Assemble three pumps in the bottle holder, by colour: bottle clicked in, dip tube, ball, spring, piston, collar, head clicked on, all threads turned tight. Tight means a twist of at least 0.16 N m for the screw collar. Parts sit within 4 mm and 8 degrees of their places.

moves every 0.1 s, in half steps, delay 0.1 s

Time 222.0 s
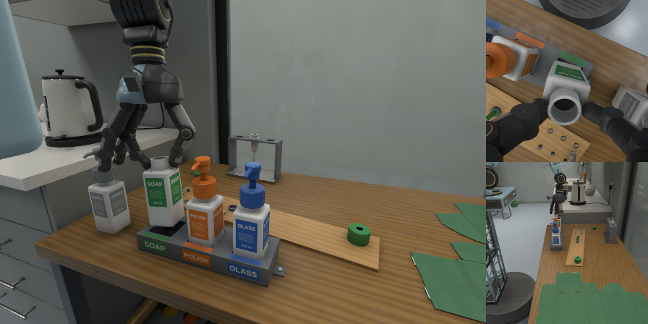C519 R458540367504599488400504503034t500470675i530595676m500527678r470599675e444364332

R498500502500516498500
R500500500500506500500
hold
hold
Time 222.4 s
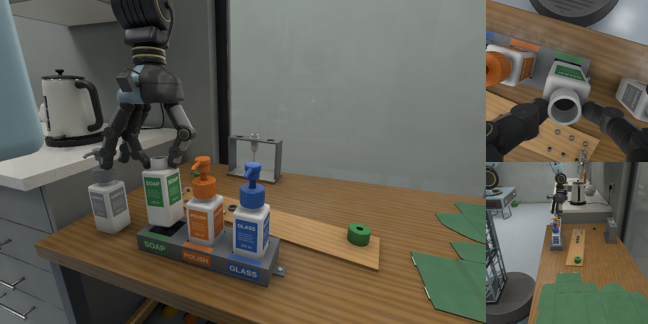C519 R458540368503599487401505514034t500470675i530595676m500527678r470599675e442365332

hold
R502508498
R503516495
R503516495500502500500
R500510502
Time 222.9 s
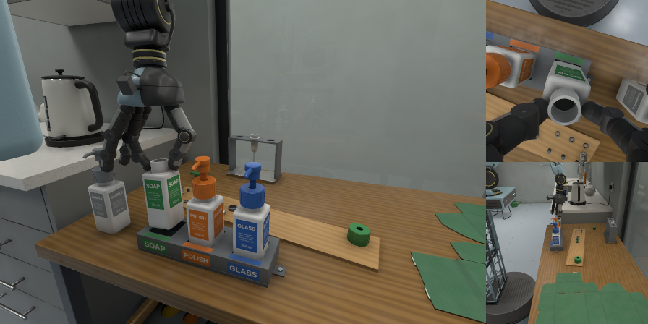C519 R459541367503599487401505513034t500470675i530595676m500527678r470599675e443366333

R497504506
R495502509
R497502506
hold
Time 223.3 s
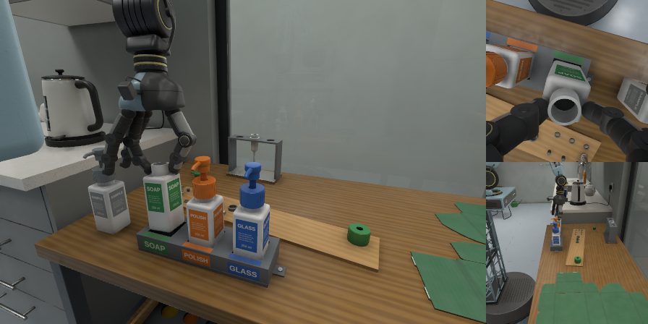C519 R458543368503599487401505514034t500469675i530595676m500527678r470599675e442367335

R502506498502500502500
R505510493506500503500
R508512485511500505500
R509510481513498506500
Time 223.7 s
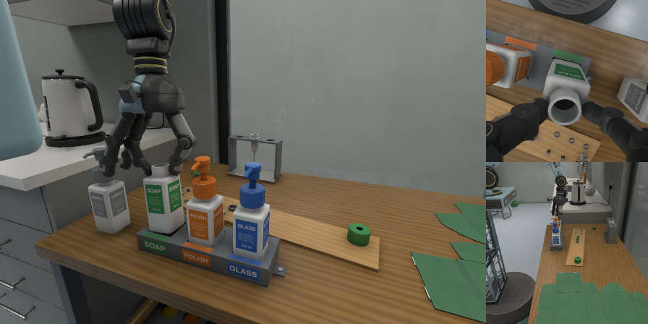C519 R459545368502599490401503514034t500470675i530595676m500526678r470599675e446367335

R509510479513500506500
R510510483511500507500
hold
R504500497
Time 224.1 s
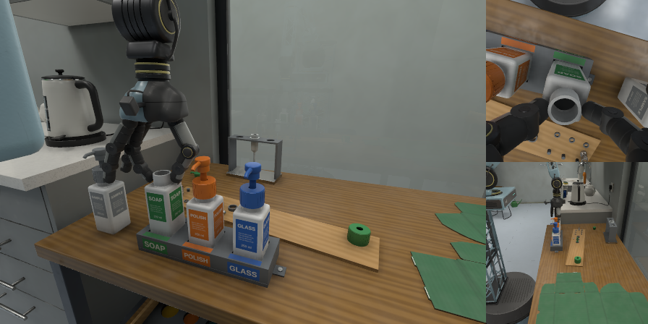C519 R460547364498600497401499514034t500470675i530595676m500526678r470599675e454366334

hold
R500500498
hold
R500508500500502500500
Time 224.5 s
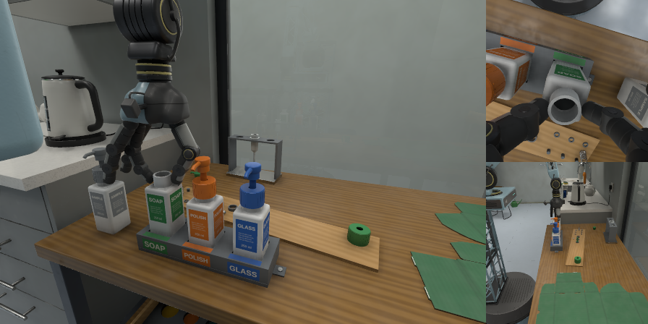C519 R460547364497600498401498514034t500470675i530595676m500527678r470599675e456366334

R500514500
R502520500502502500500
R502518500
R500516498
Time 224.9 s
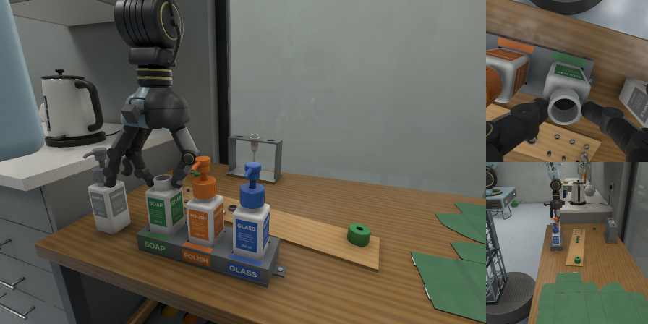C519 R460549364497600499401498515034t500470675i530595676m500527678r470599675e457368336

R500514500
R500518500
R500522498
R500526498
